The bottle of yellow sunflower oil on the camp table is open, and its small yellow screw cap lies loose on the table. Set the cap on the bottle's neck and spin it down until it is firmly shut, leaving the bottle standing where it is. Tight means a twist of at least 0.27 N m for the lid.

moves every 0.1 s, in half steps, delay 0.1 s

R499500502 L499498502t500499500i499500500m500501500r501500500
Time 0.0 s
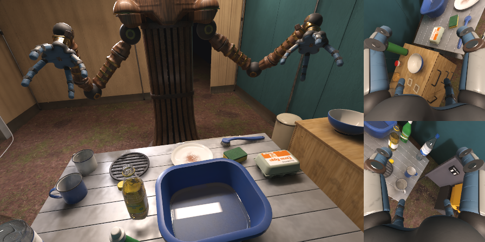C531 R373544417517552417402506484195t500390679i609500679m500609679r391500679e345598525 L644551459465555424410502543195t500610679i610500679m500390679r390500679e624586571

R504502499501500504500t500506500i494500500m500494500r506500500 L487500497499500498500t500494500i494500500m500506500r506500500
R511508495502498508500t500512500i489500500m500489500r511500500 L470502488t500488500i488500500m500512500r512500500
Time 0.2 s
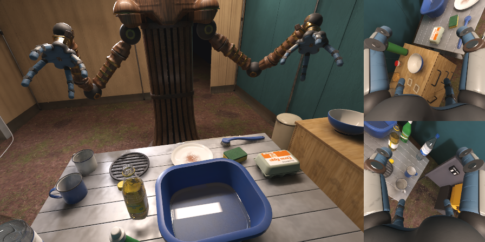C531 R373544417517553417402506484195t500391679i609500679m500609679r391500679e345598525 L644551459465555424410502543195t500609679i609500679m500391679r391500679e624586571

R518516489504496514500t500511500i489500500m500489500r511500500 L452506476501500496500t500489500i488500500m500512500r511500500
R523520485505496517500t500508500i489500500m500489500r511500500 L440508469500500494500t500492500i489500500m500511500r511500500
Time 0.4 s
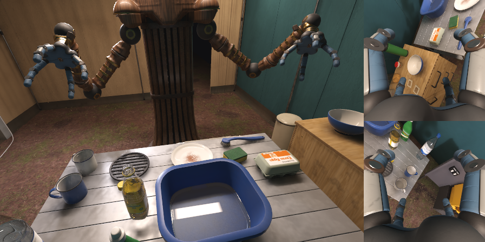C531 R374546416516554417402502483181t500400679i601500679m500601679r399500679e345597524 L640551457466555424410503543181t500600679i600500679m500400679r400500679e623587570

R527522484508498521500t500505500i489500500m500489500r511500500 L425508462500500492500t500495500i489500500m500511500r511500500
R531524483511498524500t500505500i489500500m500489500r511500500 L414510459501500489500t500495500i489500500m500511500r511500500e484518478
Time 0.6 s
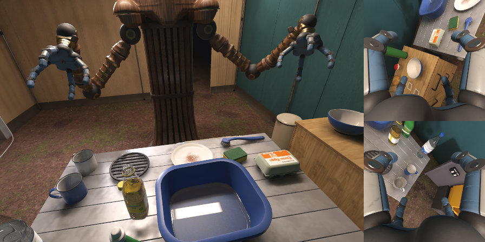C531 R377548414513557419402496481170t500404679i594500679m500594679r406500679e344597523 L633552453467557424410505543170t500596679i594500679m500406679r406500679e622589568

R534524480513496525500t500506500i489500500m500489500r511500500 L407512455501500489500t500494500i489500500m500511500r511500500e485514475
R535526478515496525500t500507500i489500500m500489500r511500500 L404512453501500489500t500493500i489500500m500511500r511500500e485514469
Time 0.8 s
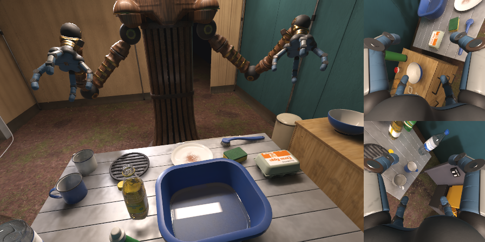C531 R380551412508561421403487480160t500408679i587500679m500587679r413500679e343594519 L623554448470558425410509543159t500592679i587500679m500413679r413500679e620591566

R535528478518496526500t500508500i489500500m500489500r511500500e472446450 L404514452499500490500t500492500i496500500m500504500r504500500e486514462
R538528479518494526500t500508500i489500500m500489500r511500500e460428451 L404516452499502490500t500491500i496500500m500504500r504500500e485514459
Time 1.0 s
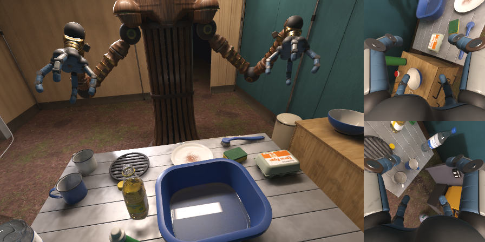C531 R384555410503567426405479477149t500412679i581500679m500581679r419500679e342590514 L613556443473560425410512542148t500588679i580500679m500420679r419500679e618592563

R538528479518490526500t500509500i489500500m500489500r511500500e454414454 L402518452501502489500t500491500i497500500r503500500e485510454
R540530479519488524500t500509500i489500500m500489500r511500500e454404454 L402518454501500489500t500499500i493500500m500507500r507500500e487506452
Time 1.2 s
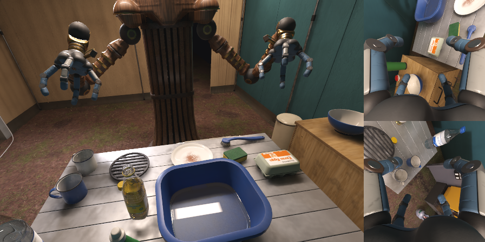C531 R389558407497572430408471473137t500418679i574500679m500574679r426500679e337583509 L602558437475561425411516543142t500582679i579500679m500421679r420500679e616594558

R542532478516486522500t500509500i488500500m500488500r512500500e461404457 L404518453501500489500t500492500i480500499m500520499r520500499e486504450
R544536478514482521500t500509500i488500500m500488500r512500500e483430459 L406520453501500489500t500498500i501500500m500500499r500500499e485502446
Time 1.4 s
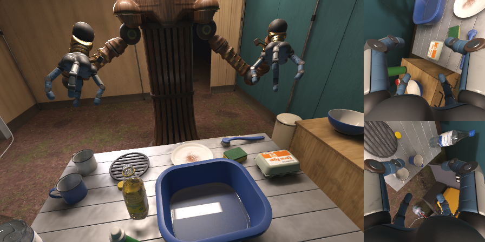C531 R393562405493576435412464467124t500424679i567500679m500567679r433500679e332572504 L592560432477563426412519543136t500580679i575500679m500425679r425500679e615594553

R545540475509476518500t500510500i488500500m500488500r512500500e503468466 L406522453501500489500i506500500m500494500r494500500e485500444
R546544473504472515500t500511500i487500500m500487500r513500500e511494478 L406524453501500489500m500490500r490500500e482498443
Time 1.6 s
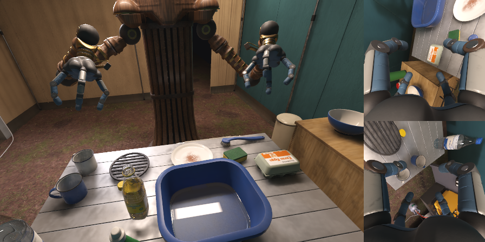C531 R397566402492578438418459459111t500429679i560500679m500560679r440500679e330564499 L582563426480564426412522543127t500576679i570500679m500430679r430500679e614594547

R545546473502470514500t500512500i487500500m500487500r513500500e512502484 L404524453501502489500e481496439
R543546474500470515500t500513500i493500500m500493500r507500500e510502485 L404526453501502489500e478494435
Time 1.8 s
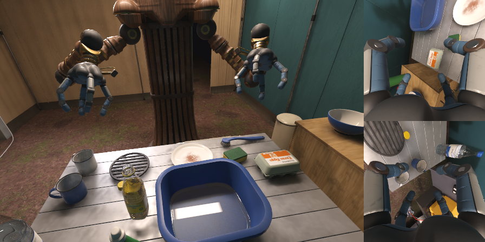C531 R401570399493579439424456452100t500435679i554500679m500554679r446500679e331563496 L574565422482565427413525543133t500577679i576500679m500424679r424500679e612594541

R543546474500470515500t500513500i494500500m500494500r506500500e510504485 L406528453502500491500e476494434
R542546472500472515500t500513500e512502484 L409530454502500491500e473492433
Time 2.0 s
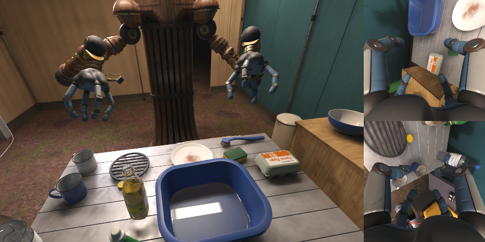C531 R407577395495579438435451442083t500445679i547500679m500547679r453500679e332563495 L561569415485567427415529544135t500577679i577500679m500423679r423500679e610593534

R540548472498472515500t500504499i492500498m500492498r508500498e519518486 L409530454501502489500e469490434
R538550473498470515500t500510496i483500494m500483494r517500494e522522488 L409532454501502489500e467488430
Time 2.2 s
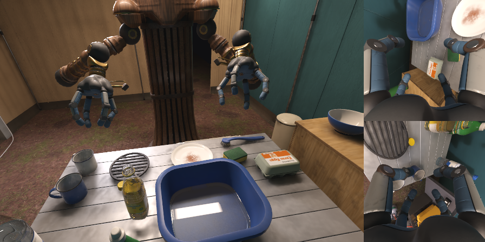C531 R412582392497578438444447436072t500453679i545500679m500545679r455500679e333562493 L551572410488568428416531544135t500577679i577500679m500423679r423500679e607592526

R538550471499470513500t500503499i497500499m500497499r503500499e517512487 L409534454501500489500e463488431
R535550470500472515500t500502501i505500502m500505502r495500502e514502484 L409536454501500489500e458486431
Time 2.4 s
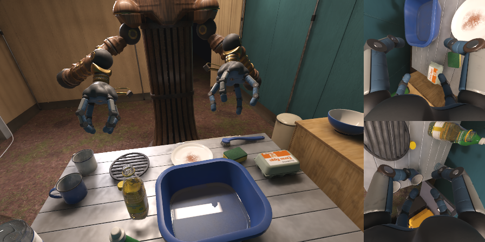C531 R416588388500578438455444430059t500457677i535500676m500535676r465500676e336565491 L541576405490570429417534545135t500577679i577500679m500423679r423500679e603591519

R533552470498472515500i509500503m500509503r491500503e513496480 L411536454501500489500e455486434
R531554471498472515500 L411538456502502491500e451486435
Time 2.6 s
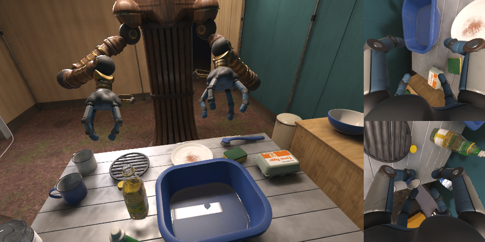C531 R420594385502578438466442426064t500457678i540500678m500540678r460500678e337565489 L531580399493571429419537545135t500577679i577500679m500423679r423500679e599589511

R529552469498472517500 L411540456502502491500e447484436
R528552467498472517500 L413540455502500491500e443482437
